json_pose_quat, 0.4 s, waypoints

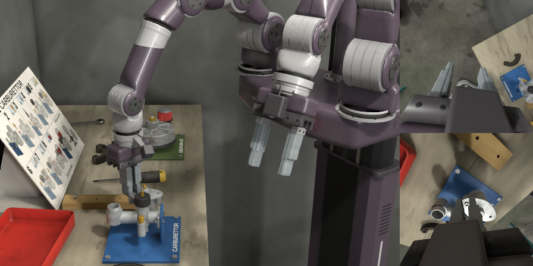R 496 -111 926, -1 -1 -100, -97 -22 2, 13. L 442 324 1153, 39 14 -91, 34 -94 0, 49. Base. Camera 1028 1010 1583, -50 -77 -39, -84 54 0
{"right": {"position": [0.496, -0.111, 0.926], "rotation": [0.008, 0.782, -0.623, -0.003], "gripper": 0.013}, "left": {"position": [0.442, 0.324, 1.153], "rotation": [0.034, -0.963, -0.166, -0.210], "gripper": 0.049}, "base": [0.000, 0.000, 0.000]}

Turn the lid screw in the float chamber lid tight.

{"right": {"position": [0.496, -0.111, 0.922], "rotation": [0.007, 0.931, -0.365, -0.006], "gripper": 0.000}, "left": {"position": [0.443, 0.324, 1.153], "rotation": [0.035, -0.963, -0.165, -0.209]}, "base": [0.000, 0.001, 0.000]}
